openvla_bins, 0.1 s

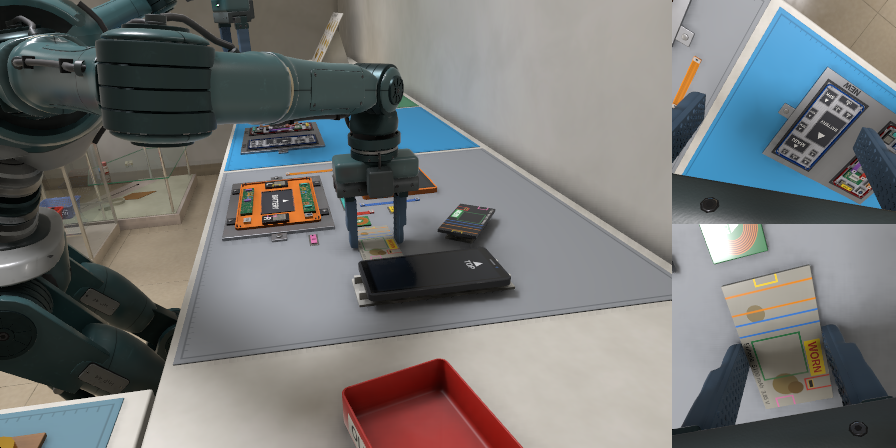R 58 17 696, 5 90 43, 99 -10 9, 55. L -209 -347 1015, 6 91 42, -46 -35 81, 110. Base. Camera 1179, -6 -91 -42

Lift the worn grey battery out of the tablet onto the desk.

128 127 128 127 128 128 151 128 128 128 128 128 128 255 128 128 128
